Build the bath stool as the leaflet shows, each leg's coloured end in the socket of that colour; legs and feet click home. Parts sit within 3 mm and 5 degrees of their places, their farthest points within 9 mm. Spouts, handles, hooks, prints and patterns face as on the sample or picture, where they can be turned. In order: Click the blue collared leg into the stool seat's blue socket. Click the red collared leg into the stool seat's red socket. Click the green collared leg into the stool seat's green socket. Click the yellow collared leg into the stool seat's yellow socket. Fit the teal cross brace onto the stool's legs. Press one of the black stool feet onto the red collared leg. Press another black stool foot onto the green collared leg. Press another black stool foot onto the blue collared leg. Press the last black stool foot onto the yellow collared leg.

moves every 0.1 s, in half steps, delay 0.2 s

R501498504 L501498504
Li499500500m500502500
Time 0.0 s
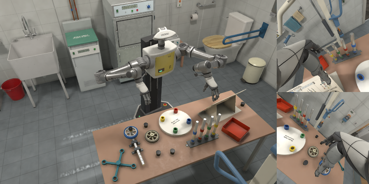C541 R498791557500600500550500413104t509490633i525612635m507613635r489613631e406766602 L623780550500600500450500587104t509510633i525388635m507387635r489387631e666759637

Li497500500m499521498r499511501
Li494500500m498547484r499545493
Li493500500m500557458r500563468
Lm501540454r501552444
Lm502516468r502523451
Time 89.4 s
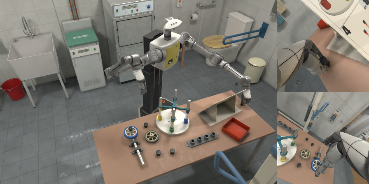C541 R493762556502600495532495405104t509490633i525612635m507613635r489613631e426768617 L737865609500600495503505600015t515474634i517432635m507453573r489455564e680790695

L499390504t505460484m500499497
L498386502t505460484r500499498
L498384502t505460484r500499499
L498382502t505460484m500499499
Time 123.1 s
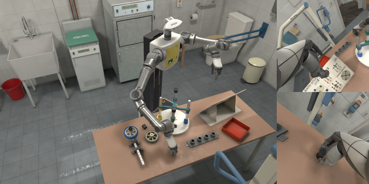C541 R550867481502600495534495406027t515527634i525569636m506572635r489565632e481793566 L641763590501600495486505599041t512489634i516410635m507453580r489456571e686745686

Rt502527491i498484495m500490497
Rt502528491i498483494
R501494504t503529490
R501478504t503529490m499489496
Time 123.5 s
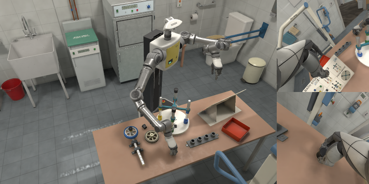C541 R550867481502600495534495406025t515529634i525569635m507572636r489565632e481793566 L641763590501600495486505599041t512489634i516410635m507453580r489456571e686745686

R500456502t503530489i497482493
R498426502500498500500t503531488
R501402504t503531488i498481493
R501384506500496500500t503533487i498479492m500488495e480446487
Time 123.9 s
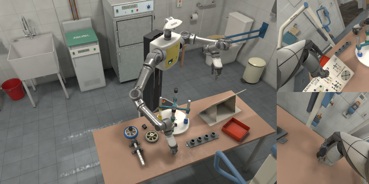C541 R550860481502600495534495406025t515530634i524570635m506572636r489565632e478788565 L641763589501600495486505599041t512489634i516410635m507453580r489456571e686745686

R503380508500496500500t504536485i497477491m500486495e482446489
R506380513500496500500t503536485e484444490
R509378519502496500500t503536485e485440492
R512380526502494500500t503536485
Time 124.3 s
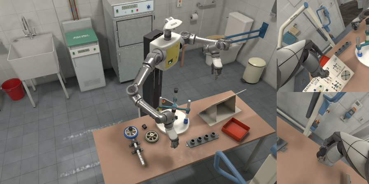C541 R551836483502600494536494407024t515530634i525570635m505572635r489565632e473776563 L641763590501600495486505599041t512489634i516410635m507453580r489456571e686745686

R515380532t503537485
R520382537500494500500t503537485
R521386543t503537485
R526390551500494500500t503536485e499454496
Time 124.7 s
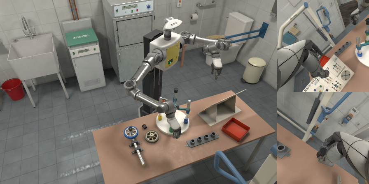C541 R554813488502600495539494408024t515530634i525570635m505572636r489565632e470762562 L641763590501600495486505599041t512489634i516410635m507453580r489456571e686745686

R529396558t503536485
R536408571502496500500t503536485
R541420583502496500500t503536485
R549436591502494500500t502536485
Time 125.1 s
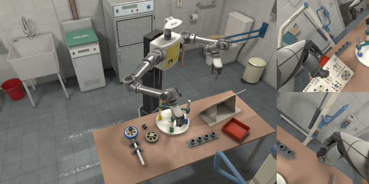C541 R560793499502600495542494409024t515530634i525570635m505572636r489565632e469751562 L641763590501600495486505599041t512489634i516410635m507453580r489456571e686745686

R552450599502494500500t502536485
R555468605502494500500t502536485e531512481
R555480607t502536485m501487494
R558490608500496500500t502536485
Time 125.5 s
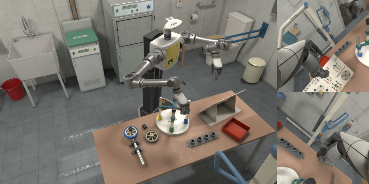C541 R570783519502600495545494411024t515530634i525570635m505572636r489565632e472748560 L641763590501600495486505599041t512489634i516410635m507453580r489456571e686745686

R558494610500494500500t502536485
R558498610502494500500t502536485
R555502605502494500500t502536485e580542467
R546518588t502536485
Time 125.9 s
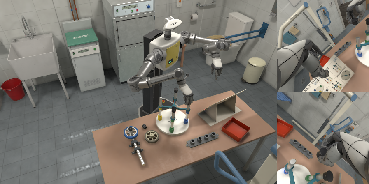C541 R581782540503600495548494412024t515530634i525570635m506572635r489565632e483752554 L641763590501600495486505599041t512489634i516410635m507453580r489456571e686745686

R535532565t502536485
R518534540t501536485
R507530521t501536485
R501520508t501536485
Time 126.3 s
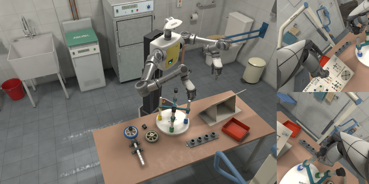C541 R589787554503600495549494413024t515530634i525570635m506572635r489565632e495759551 L641763590501600495486505599041t512489634i516410635m507453580r489456571e686745686

R501512504t501536485
Rt501536485
Rt501536485
Rt501536485
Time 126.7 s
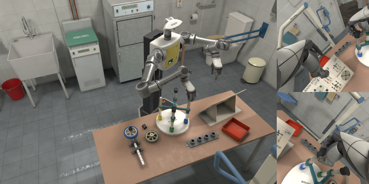C541 R589790554503600496549495413024t515530634i525570635m506572635r489565632e495761551 L641763590501600495486505599041t512489634i516410635m507453580r489456571e686745686

R499498504t501536485
Rt501536485
R499502504t501536485
R498506502t501536485
R499510504t501536485
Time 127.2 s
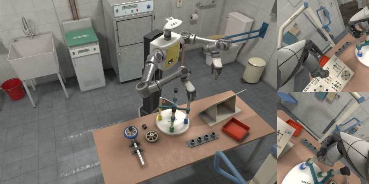C541 R589791555503600496549495413024t515530634i525570635m506572635r489565632e495761551 L641763590501600495486505599041t512489634i516410635m507453580r489456571e686745686

R499512504t501536485
R499516504t500536485
R498518502t500536485
R498522502t500536485
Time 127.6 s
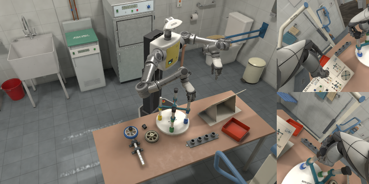C541 R589793555503600495549495413024t515530634i525570635m506572635r489565632e494762551 L641763590501600495486505599041t512489634i516410635m507453580r489456571e686745686

R501524504t500536485
R501526504t500536485
R501524504t500536485
R498520502t500536485
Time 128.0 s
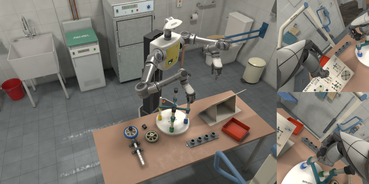C541 R589798555503600496549495413024t515530634i525569635m506572635r489565632e493764552 L641763590501600495486505599041t512489634i516410635m507453580r489456571e686745686

R498522502t500536485
R498514502t504537484m500488497
R500504502t504537484
R498498502t504537484m500487496
